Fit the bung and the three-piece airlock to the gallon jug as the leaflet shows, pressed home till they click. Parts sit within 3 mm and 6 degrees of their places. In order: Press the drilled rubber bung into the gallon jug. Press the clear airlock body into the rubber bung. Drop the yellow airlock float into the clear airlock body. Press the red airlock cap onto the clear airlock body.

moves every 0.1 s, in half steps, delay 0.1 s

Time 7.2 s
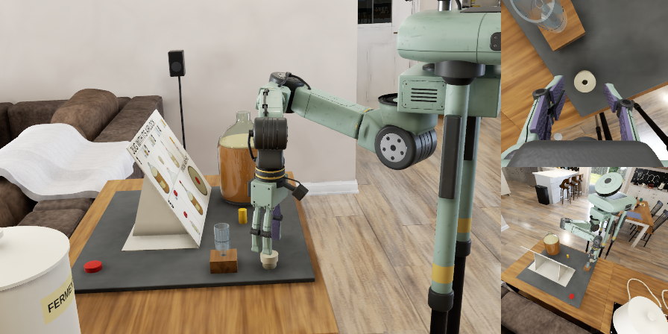C518 R504642542496600503546500589064e519576629

R498530502
R500516500
hold
R500500500
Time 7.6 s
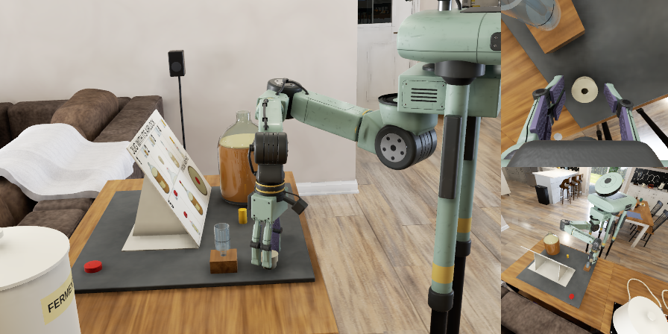C518 R503647542495600503546500589064e518578629

R500500500500500500460
R500500500500500500460
R500500500500500500460
R500500500500500500460
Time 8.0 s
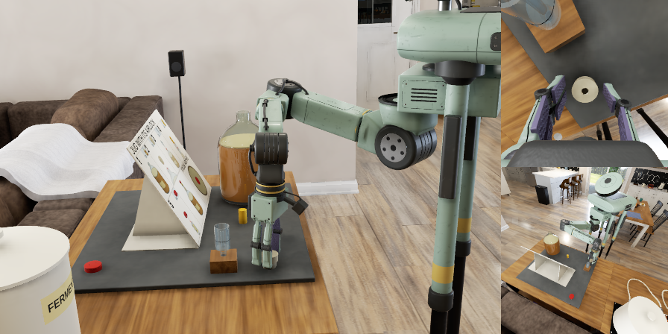C518 R504647542495600503546500589057e518578629

R500500500500500500460
R500500500500500500460
hold
hold
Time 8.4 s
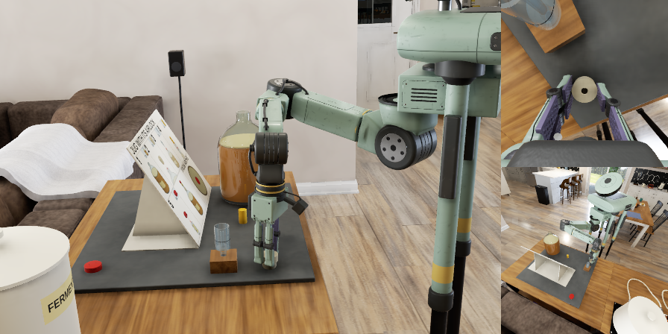C518 R504647542495600503546500589037e518578629

hold
hold
hold
hold
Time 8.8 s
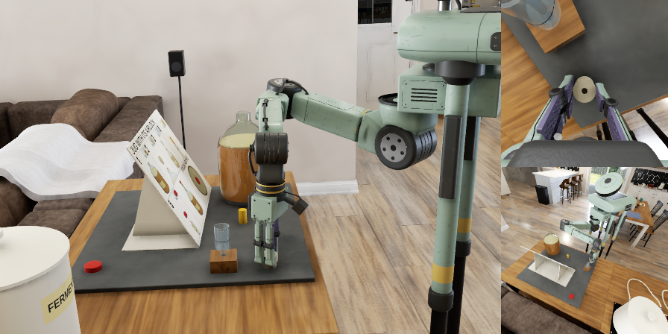C518 R504647542495600503546500589033e518578629

R500480502e506484503
R499460508e513474507
R496438524500498500500
R492430543
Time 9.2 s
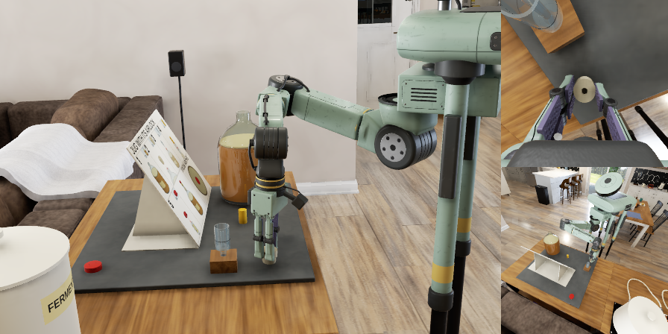C518 R503643542495600502546500589032e520575630

R487428567500496498500
R483434585500494498500
R482438595500492500500
R482444597502492500500
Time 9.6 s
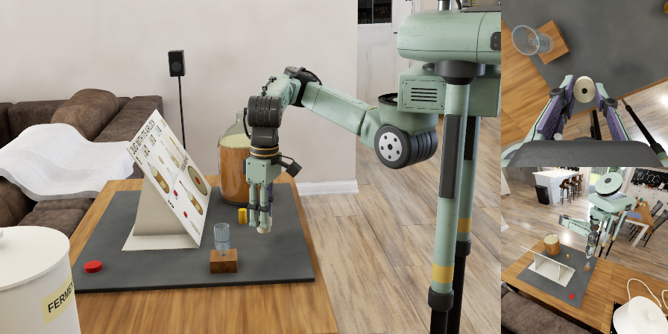C518 R500627558495600501542501591032e535572643

R482444597502492500500e570496541
R482442597502492500500
R482442595502494500500e561492528
R482440597502494498500e568468521
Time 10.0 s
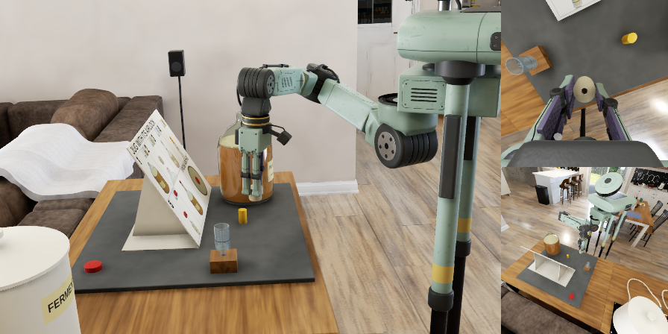C518 R496615577494600501537501593032e549572652

R482440595502492498500e561464512
R482438595502492500500e551480511
R482440595502492500500e548476507
R482442595502494500500e546464501
